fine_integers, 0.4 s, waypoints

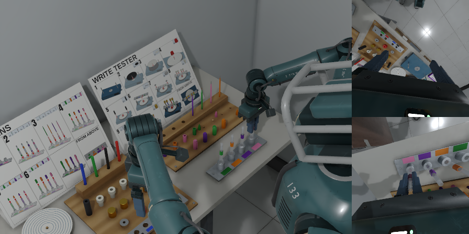R 281 -457 933, 0 0 -100, 50 86 0, 10. L 452 110 1203, 0 0 -100, 0 100 0, 110. Base. Camera 144 819 2134, 23 -71 -67, -96 -27 -4
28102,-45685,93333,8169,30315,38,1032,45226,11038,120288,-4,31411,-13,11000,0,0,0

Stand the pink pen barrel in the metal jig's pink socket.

28103,-45726,93136,8108,30285,-9,2832,45280,11012,120357,-19,31418,-14,11000,3,3,1
